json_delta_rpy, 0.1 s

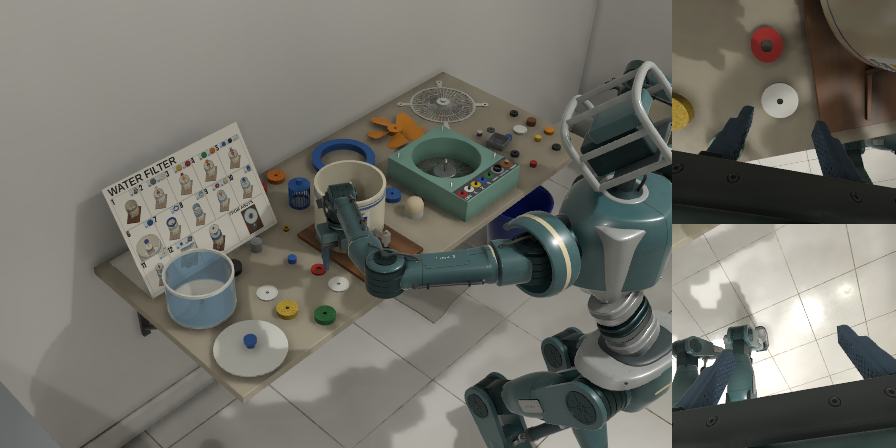R 339 -398 927, 0 0 -100, 0 -100 0, 110. L 487 412 800, 2 -1 -100, -27 -96 1, 64. Base. Camera -846 1352 2297, 63 -44 -64, -57 -82 0

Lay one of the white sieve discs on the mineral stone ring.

{"left": {"position": {"x": 0.1, "y": 1.4, "z": -5.2}, "rotation": {"roll": 0.1, "pitch": 0.3, "yaw": 0.2}}}
